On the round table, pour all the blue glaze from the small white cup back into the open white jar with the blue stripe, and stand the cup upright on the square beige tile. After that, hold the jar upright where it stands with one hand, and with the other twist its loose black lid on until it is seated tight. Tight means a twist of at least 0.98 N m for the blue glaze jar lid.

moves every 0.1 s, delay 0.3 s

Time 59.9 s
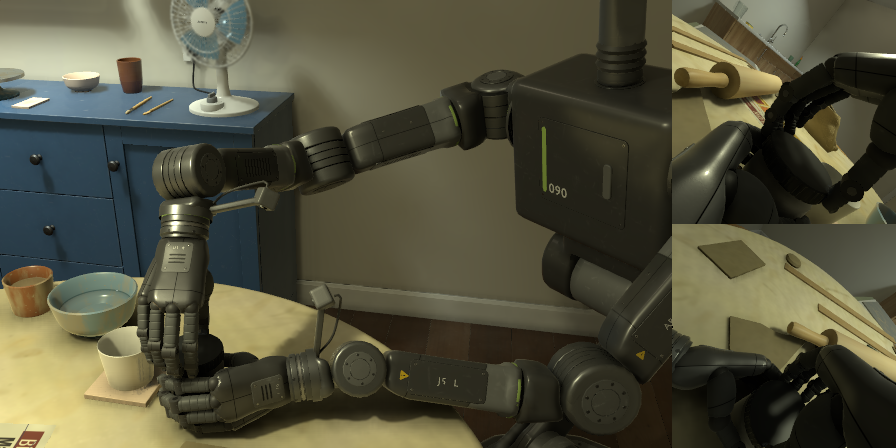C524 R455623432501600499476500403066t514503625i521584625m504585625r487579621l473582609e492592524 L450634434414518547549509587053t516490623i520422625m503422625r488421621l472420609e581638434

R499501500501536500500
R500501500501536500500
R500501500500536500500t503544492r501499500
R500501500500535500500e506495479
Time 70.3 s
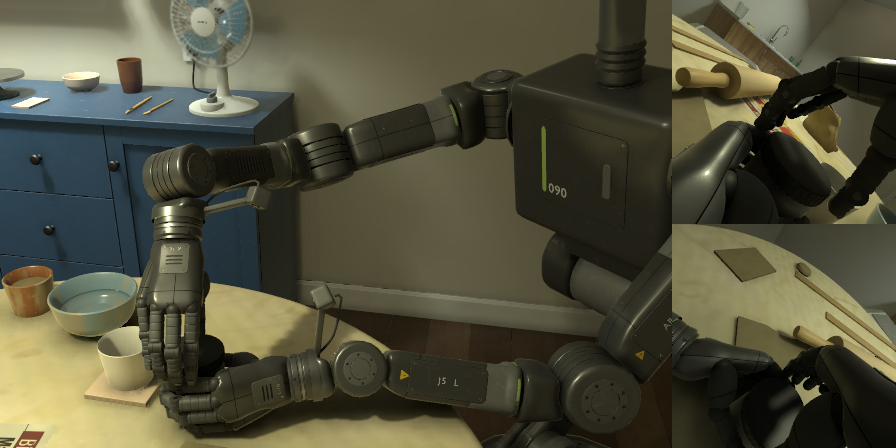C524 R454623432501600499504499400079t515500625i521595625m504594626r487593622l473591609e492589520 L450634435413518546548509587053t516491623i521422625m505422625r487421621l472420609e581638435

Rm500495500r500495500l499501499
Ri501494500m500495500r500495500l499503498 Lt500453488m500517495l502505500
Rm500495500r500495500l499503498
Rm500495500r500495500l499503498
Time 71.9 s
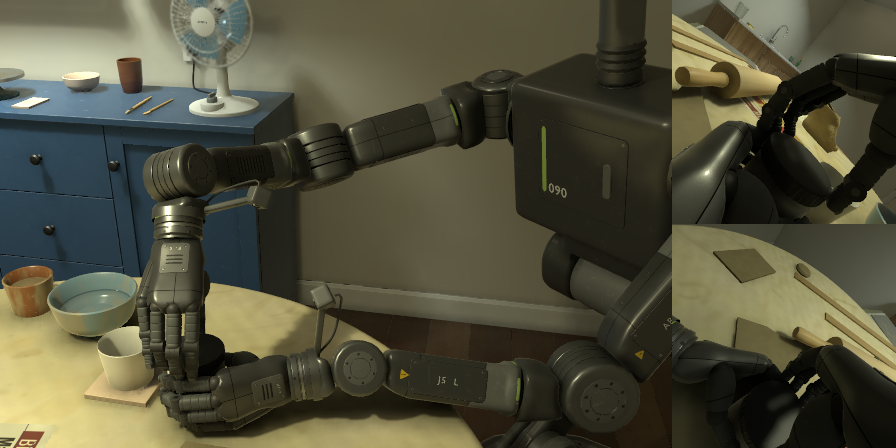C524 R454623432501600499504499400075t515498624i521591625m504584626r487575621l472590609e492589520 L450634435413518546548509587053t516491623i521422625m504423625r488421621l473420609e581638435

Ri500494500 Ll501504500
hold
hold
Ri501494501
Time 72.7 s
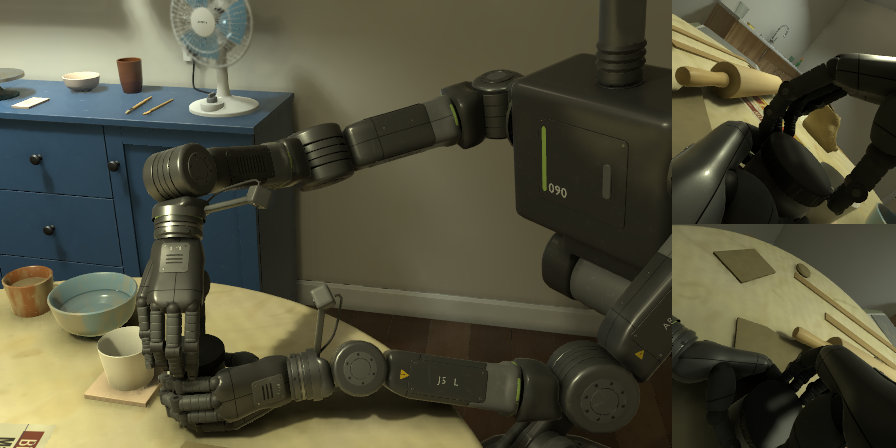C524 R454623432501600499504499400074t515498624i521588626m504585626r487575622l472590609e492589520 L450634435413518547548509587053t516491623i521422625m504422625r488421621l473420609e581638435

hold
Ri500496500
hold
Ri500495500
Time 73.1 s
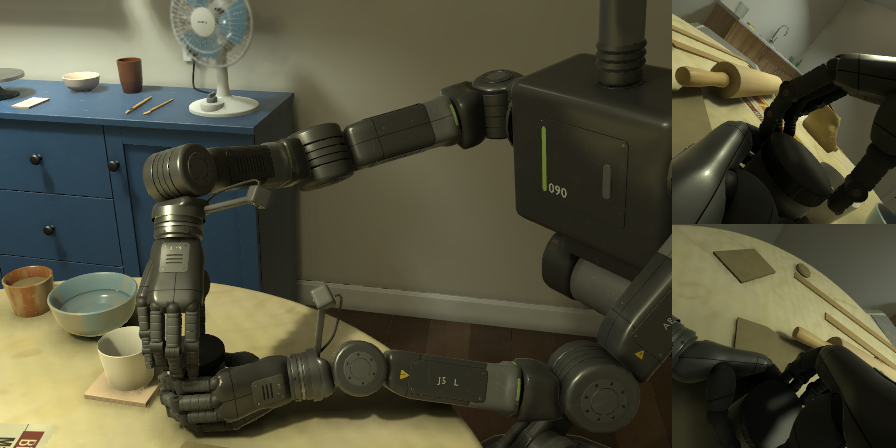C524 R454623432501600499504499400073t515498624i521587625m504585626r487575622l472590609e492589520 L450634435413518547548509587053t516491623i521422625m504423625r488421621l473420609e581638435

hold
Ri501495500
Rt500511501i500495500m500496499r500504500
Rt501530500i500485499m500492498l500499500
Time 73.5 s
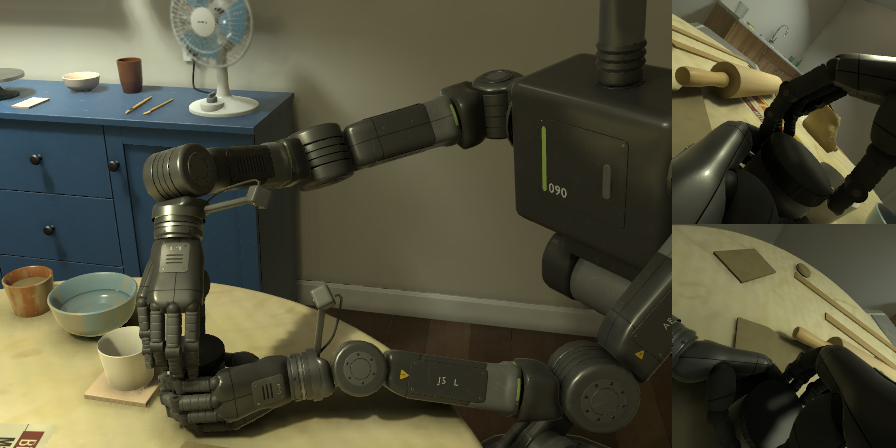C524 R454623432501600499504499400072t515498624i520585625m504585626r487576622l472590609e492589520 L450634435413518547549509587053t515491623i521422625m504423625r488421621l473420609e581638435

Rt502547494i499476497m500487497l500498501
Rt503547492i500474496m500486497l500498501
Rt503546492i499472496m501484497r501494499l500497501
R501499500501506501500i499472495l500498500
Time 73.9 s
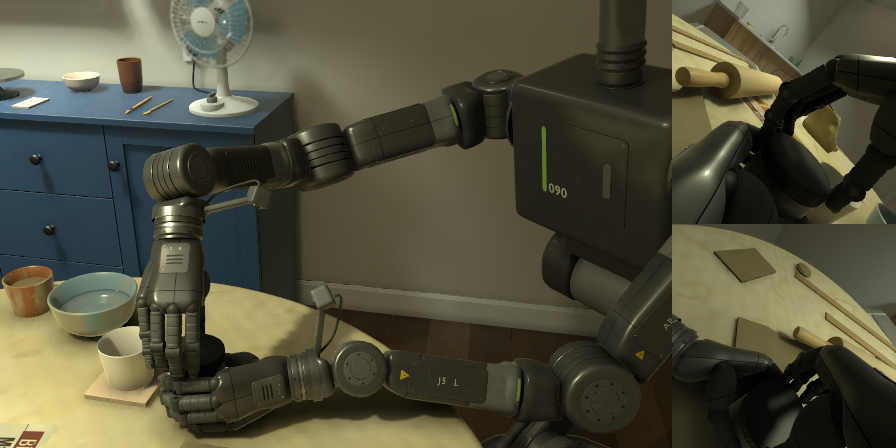C524 R454623432501600499504499400067t515502625i521585625m504584625r487579622l473590609e492589520 L450634435413518547548509587053t515491623i521422625m504422625r488421621l473420609e581638435

R501499500501515501500r500495499l500501500
R501499501500524500500i499472495r500501500
R501500501500530500500e497502515
R501500500500525500500 L501498499e499498495
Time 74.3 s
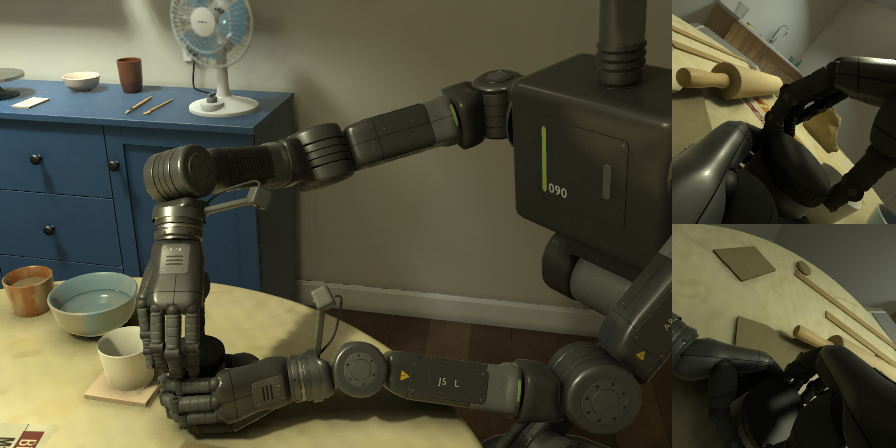C524 R454623432500600500494500400066t514504625i521585625m504584625r488577622l473585610e492590522 L450634434413518547549509587053t515491623i521422625m504422625r488421621l473420609e581638434

R502499500500513500500t506545492r500496499l500501500 Le499496487
Le498493482
Le498491480
Rt506545492r500499500 Le497490480
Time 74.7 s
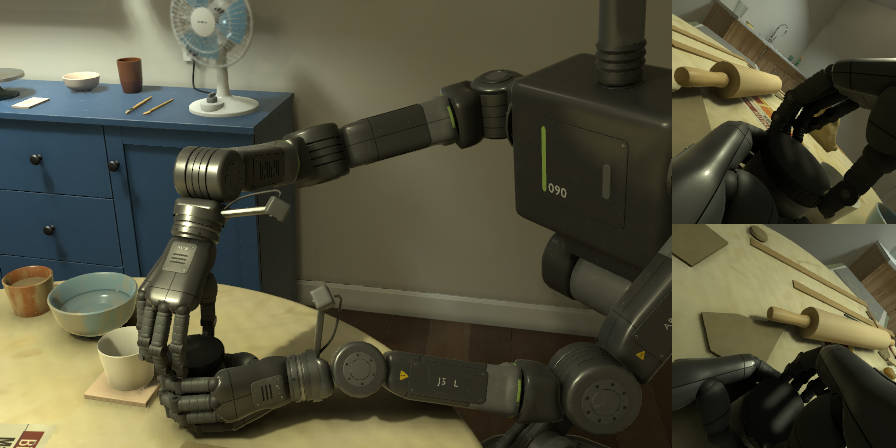C524 R454623432500600500464500407065t513504625i522585625m504584625r488578622l473588610e491590526 L450634434414518547549509587053t515491623i521422625m504422625r488421621l473419609e581638431

Le496489479
Le496487479
Le495484478
Le494482478
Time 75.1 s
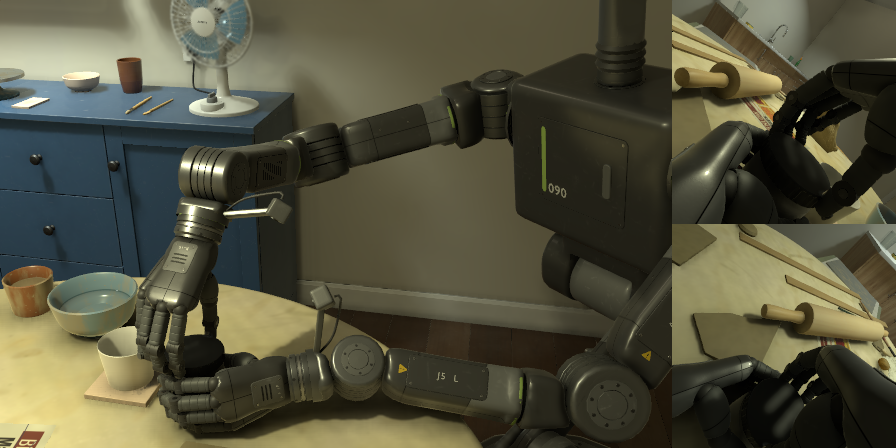C524 R454623432500600500463500407066t514504625i521585625m504584625r487577621l472588610e491590526 L450634434413518547549509587053t515491623i521422625m504422625r488421621l473419609e581634423

R502500500500507500500 Le494484483
R502500500500520500500 L501499500500498500500e495489491
R502500500500531500500t507545491m500484497 L501499500500496500500
R502500500500535500500 L501499500500494500500
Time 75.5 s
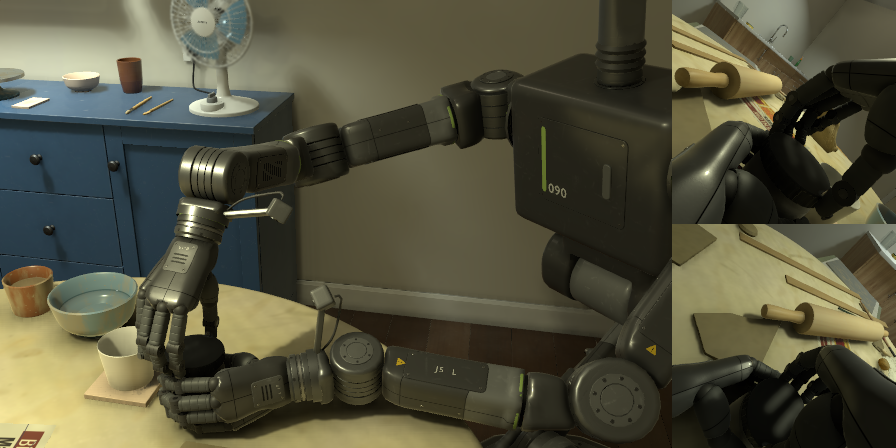C524 R454623432500600500459500409066t514504625i521585625m504584625r487577621l472588610e491590526 L450634434413517547549509587053t515491623i521422625m504422625r488421621l473419609e579628414

R502500500500536500500 L501499500500492500500t502453488m500517494r500507499l500505500
R502500499500535500500 L501499501500490500500
R502500499501535500500t503544492i499471495 L501499501501489500500
R501500500501536500500e508494472 L501499500501489500500
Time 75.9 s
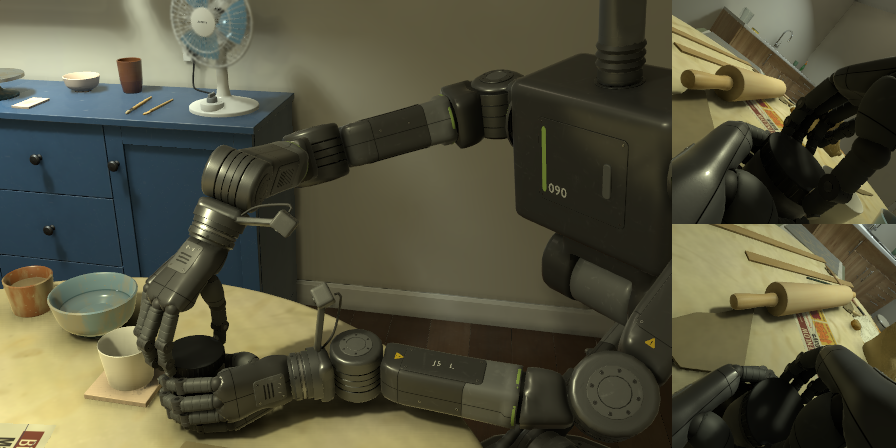C524 R454624432500600500426499432065t517504625i521585625m504584625r487577621l472588610e491590524 L450634434410517541543509590053t515491623i521422625m504422625r488421621l473419609e578628416

R500500500500535500500t510546492i498473495 L501499499500489500500t503457489r500507499l500507501
R499500501500530500500t517546493i497474496r501496500 L501499499500491500500e494499510
R500500502501523500500t523546493m499483497r501494499 L501499498500493500500
R499500502501513500500t526547493i496476496 L502499498
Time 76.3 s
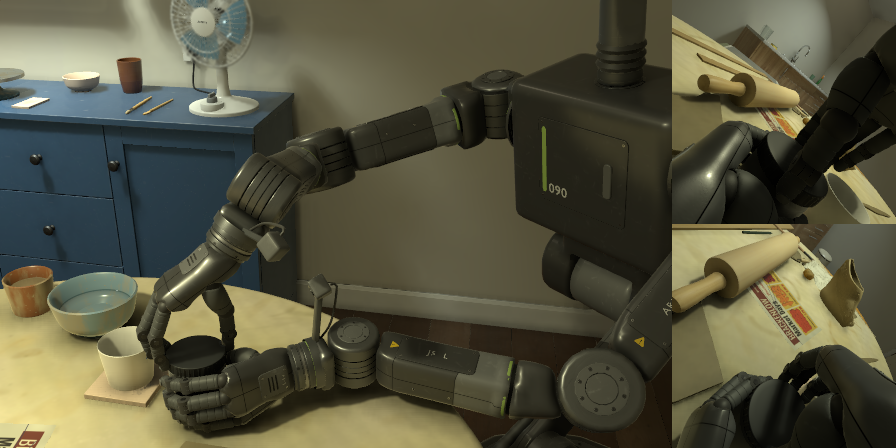C524 R454624432500600499402500481064t503504623i524583625m505585625r487579621l472588610e494589514 L450634434405517527529509595049t514488623i521424625m504424624r488422621l472419609e576629422

Rt527547492m498484497r500497500 Lt504459490r500507499l500506500
R499500503t529548492r500498500
Li499520496m501512495
Rt516528500i497487499m499491499r500499500 Lt502477497i500511499m501507498r500504499l500504500
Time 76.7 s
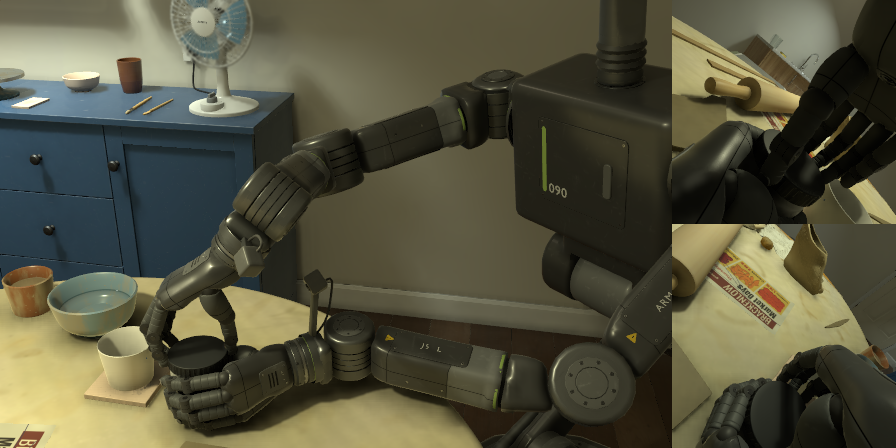C524 R454624432500600500400500498064t503503623i524581625m506584625r488577621l472588610e496588510 L449634434405517525527509596045t514486623i521425624m504427624r487424621l472419609e575629422

Rt500503500i499499500m501499500r500500499 Lt500498500i500501500m500501500r500500499l500500501
Rt498499500i500501500m501501500r500501500l500501500 L503499499t500501500i500499500m499499500r500499500l500499500
Rt498499500i499501500m501502500r500503500l500502499 Lt499500500i500499500m499498500r500498500l500498500
Rt499500500i500502500m500503500r500504500l500503499 Lt499500500i500499500m500498500r500498500l500498500
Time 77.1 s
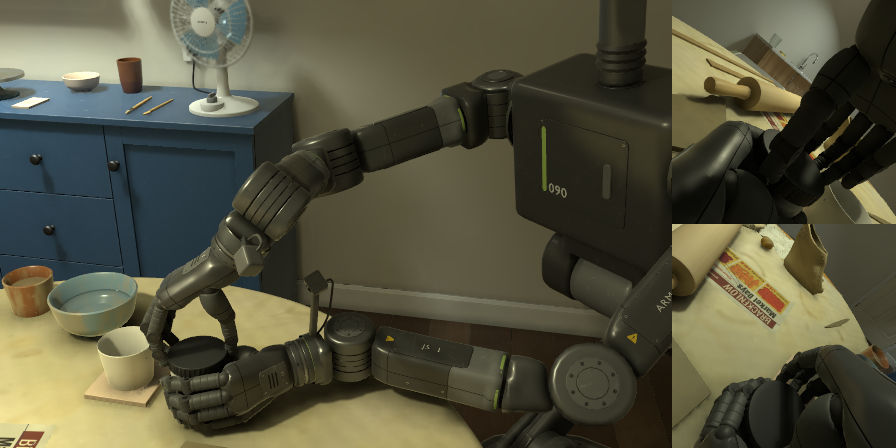C524 R454624432500600500400500498066t504501624i525582626m505583626r488577621l472588610e496588510 L449634434405517525527509596047t515488623i521424624m504427624r487424621l472419609e576629422

Rt500500501i500503500m500504500r500504500 Lt499501500i500499500m500498500r500497500l500498500
Rt505494500i499511500m500511500r500510500l500507497 Lt499506500i500493500m500489500r500490500l500493500
Rt510492500i498513500m499511500r500515500l500507497 Lt499513501i500485501m500482500r500485500l500490498
Rt513491500i497510500r500514500 Lt500520500i500479500m500480500r500484500l500488496
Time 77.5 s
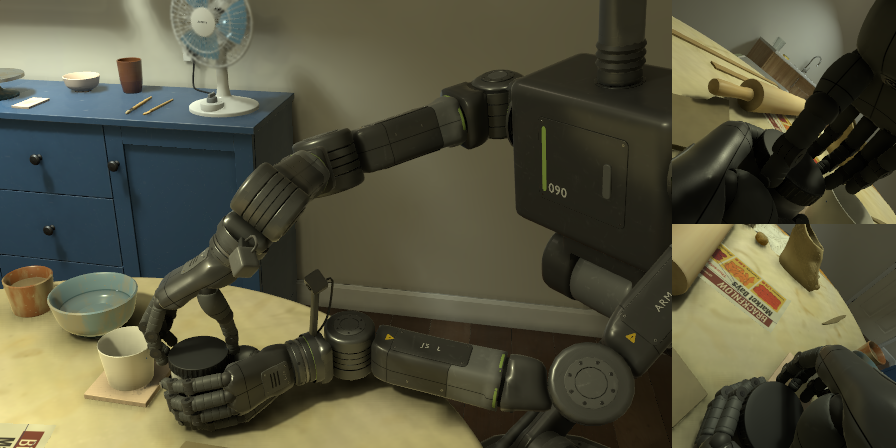C524 R454624432500600500400500501072t502498623i525584626m505586626r487581621l473590609e496588509 L450634433404517522524509597052t515490623i521421624m504424624r487421621l472416609e575629423

Rt515492499r500509500l499505498 Lt501523498i500481500m500481501r500484500l501490495
Rt512493499l499504498 Lt502519494i500491500r500491500l500492496
Rt505498500 Lt501508497i500496500r500493500l500493497
Rt501502501 Lt500497502r500496500l499494497
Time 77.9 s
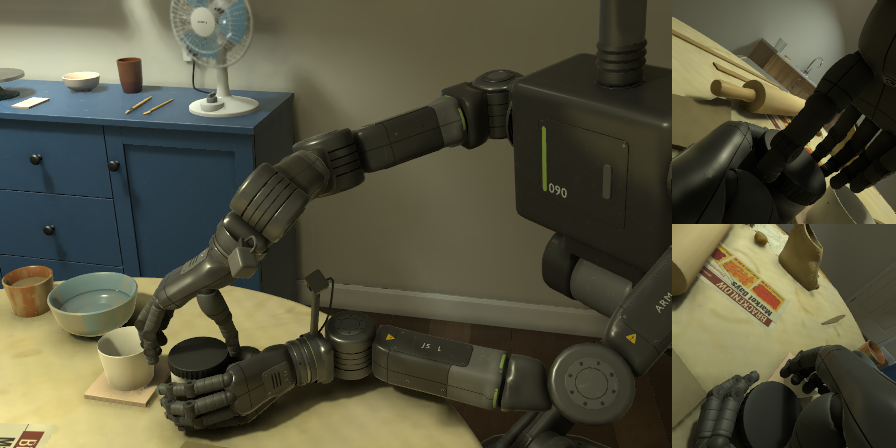C524 R454624432500600500400500501090t512492624i522596626m505596626r487595621l473594607e496588509 L450634433404517522523509597086t514506624i521403625m504405625r487405621l473407608e576629423

Rt498503501 Lt499492504l499494497
Rt497503501
hold
Rt498502501
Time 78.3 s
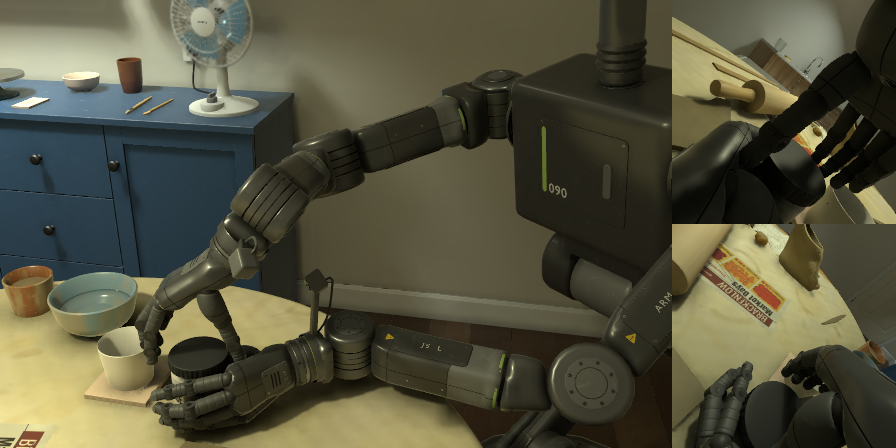C524 R454624432500600500400500501093t519489623i522597626m504597626r487597622l473594607e496588509 L450634433404517522523509597096t515516621i521396625m503396626r487396622l473400605e575629423

Rt499503501
Rt499503500
hold
hold
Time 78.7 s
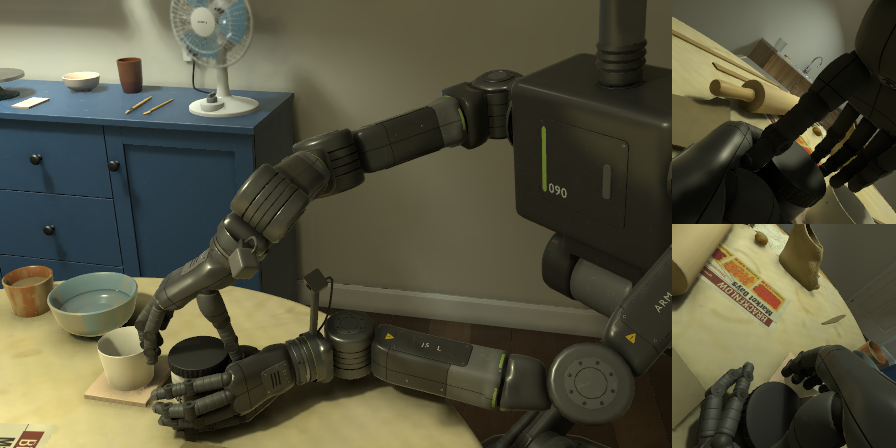C524 R454624432500600500400500501090t516492624i522597626m504597626r487597622l473594607e496588509 L450634433404517522523509597096t515511623i521396625m503396626r487395622l472397603e575629423

hold
R501494500 L505498499
R501486500t500501500 L513497497
R502474503497501500500t500502500 L524496494
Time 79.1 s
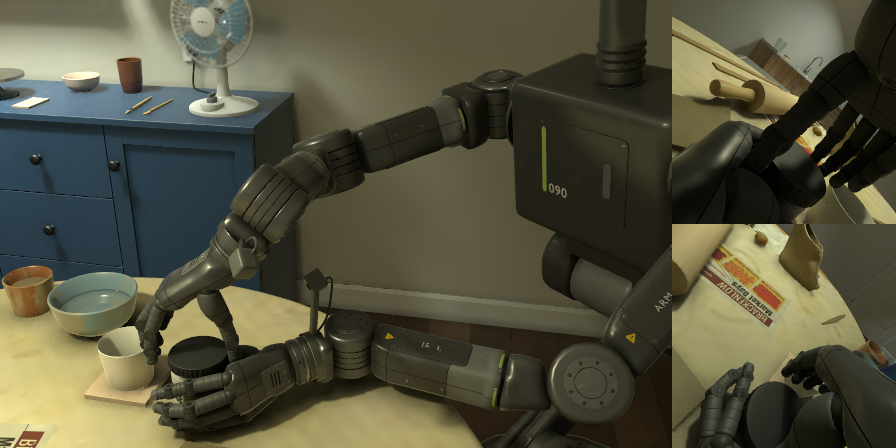C524 R454624432500600500400500501087t515494624i522597626m504597626r487597622l473594607e496588509 L450634433404517522523509597096t515511623i521396625m503396626r487395622l472397603e575629423

R503464509492502501500t500503500 L535494492500499499500
R503461516486503502500 L542489490500499497500e530509474
R503468522481504502500e486504541 L543482490501499494500e527502470
R503476526477505502500 L541477490501499490500
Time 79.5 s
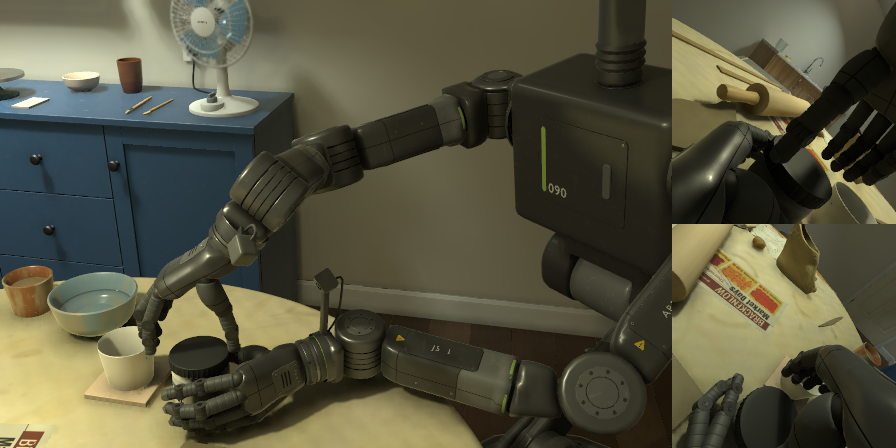C524 R454615433500600495400500502085t515496624i522597626m504597626r487597622l473594607e494585512 L459633431404518521523509597096t515511623i521397625m503396626r487395622l472397603e583633418

R504482527475505502500 L536473492501499487500
R504484527475505503500 L529473494501499487500
R505485526476505503500 L522477496501499489500e498487485
R504487522479505502500 L514485497501500492500
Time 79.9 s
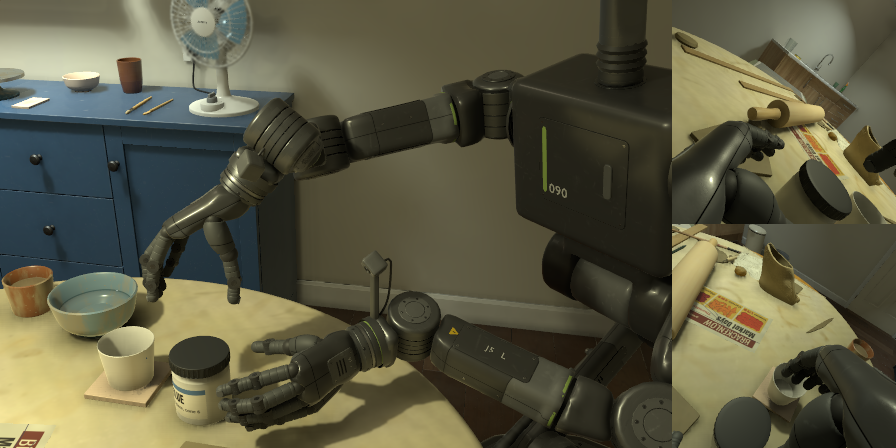C524 R455603442495593464400498509084t515497624i522597626m504597626r487597622l473594607e489589531 L476625427407530520522504597096t515511623i521397625m503396626r487395622l472397603e593633407

R503490517483504501500
R503493510489502501500 L502498499500500499500
R502496505
hold
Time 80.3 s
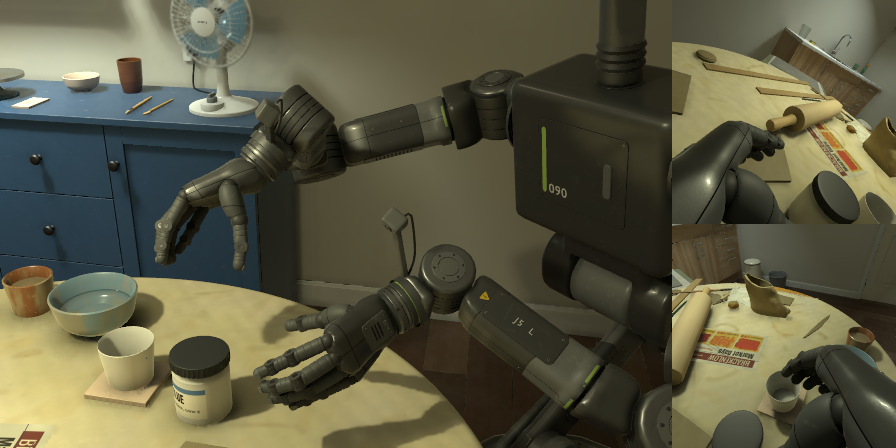C524 R456598451489577437401499517084t515497624i522597626m504597626r487597622l473594607e490597547 L483618426411541520522500598096t515511623i521397625m503396626r487395622l472397603e592629402

hold
hold
hold
hold
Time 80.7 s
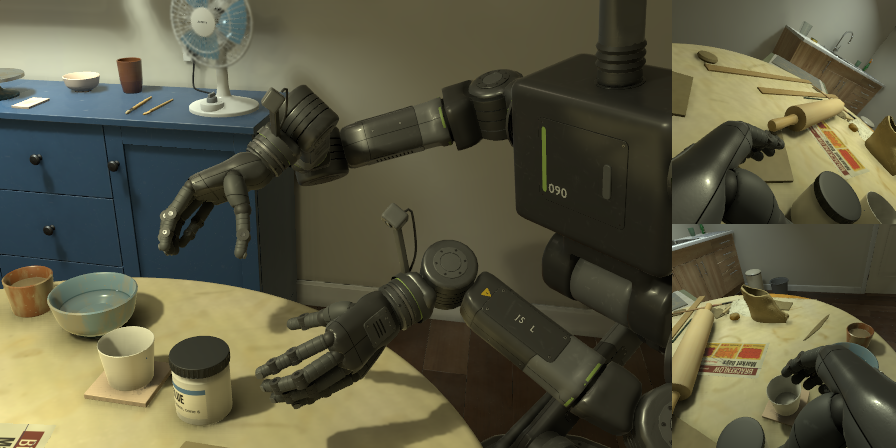C524 R456597452488574434402500517084t515497624i522597626m504597626r487597622l473594607e491598549 L483619426411541520522500598096t515511623i521397625m503396626r487395622l472397603e592629402

hold
hold
hold
hold
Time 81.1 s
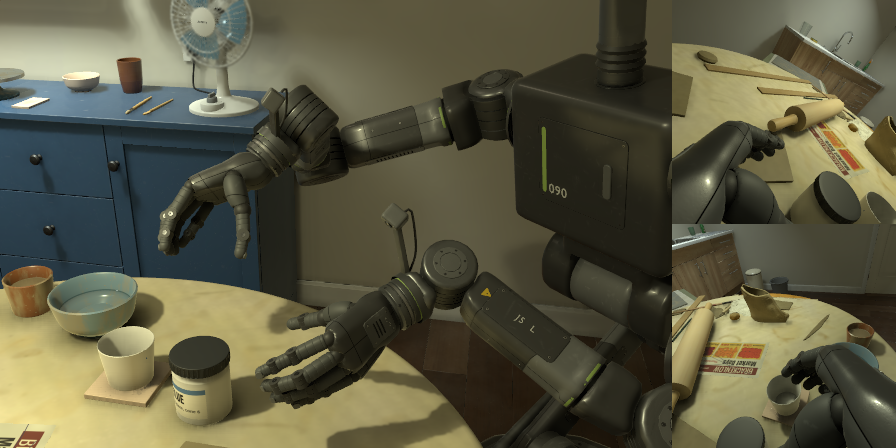C524 R456597452488574434402500517084t515497624i522597626m504597626r487597622l473594607e491598549 L483619426411541520522500598096t515511623i521397625m503396626r487395622l472397603e592629402

hold
hold
hold
hold
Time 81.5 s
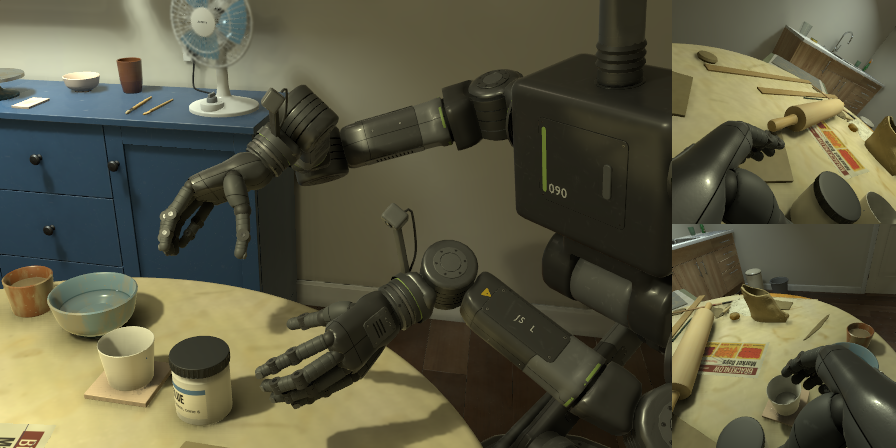C524 R456597452488574434402500517084t515497624i522597626m504597626r487597622l473594607e491598549 L483619426411541520522500598096t515511623i521397625m503396626r487395622l472397603e592629402

hold
hold
hold
hold
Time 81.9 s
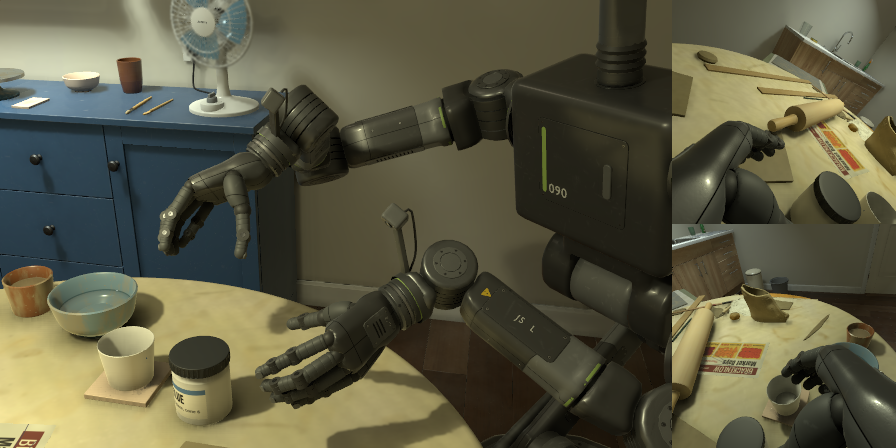C524 R456597452488574434402500517084t515497624i522597626m504597626r487597622l473594607e491598549 L483619426411541520522500598096t515511623i521397625m503396626r487395622l472397603e592629402

hold
hold
hold
hold
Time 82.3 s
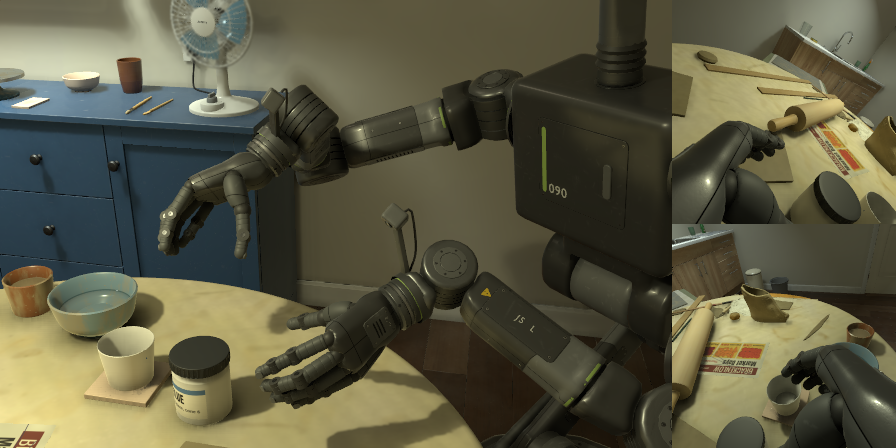C524 R456597452488574434402500517084t515497624i522597626m504597626r487597622l473594607e491598549 L483619426411541520522500598096t515511623i521397625m503396626r487395622l472397603e592629402

done
